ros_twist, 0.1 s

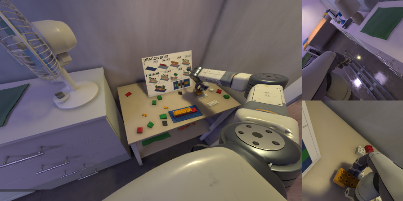R 464 -673 41, 0 -1 -100, -14 -99 0, 26, tips 15 25 124, 24 66 125, 6 66 125, -10 42 56, -22 41 51. L 323 242 522, -5 4 -100, -45 -89 -2, 96, tips 15 12 123, 21 -106 124, 4 -106 125, -13 -107 122, -28 -104 102. Base. Head -29 48. Camera 119 -38 600, 58 -33 -74, -49 -87 0

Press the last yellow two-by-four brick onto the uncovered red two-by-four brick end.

right_twist: {linear: {x: -0.059, y: 0.070, z: 0.013}, angular: {x: -0.04, y: 0.01, z: 0.71}}
right_gripper: {position: 0.011}
right_thumb: {thumb_x: 0.000, thumb_y: 0.000, thumb_z: 0.000}
right_index: {index_x: 0.000, index_y: 0.000, index_z: 0.000}
right_middle: {middle_x: 0.000, middle_y: 0.000, middle_z: 0.000}
right_ring: {ring_x: 0.000, ring_y: 0.000, ring_z: 0.000}
right_little: {little_x: 0.000, little_y: 0.000, little_z: 0.000}
left_twist: {linear: {x: 0.000, y: 0.000, z: 0.000}, angular: {x: 0.00, y: 0.00, z: 0.00}}
left_gripper: {position: 0.096}
left_thumb: {thumb_x: 0.000, thumb_y: 0.000, thumb_z: 0.000}
left_index: {index_x: 0.000, index_y: 0.000, index_z: 0.000}
left_middle: {middle_x: 0.000, middle_y: 0.000, middle_z: 0.000}
left_ring: {ring_x: 0.000, ring_y: 0.000, ring_z: 0.000}
left_little: {little_x: 0.000, little_y: 0.000, little_z: 0.000}
cmd_vel: {linear: {x: 0.000, y: 0.000}, angular: {z: 0.00}}
head: {pan: 0.00, tilt: 0.00}
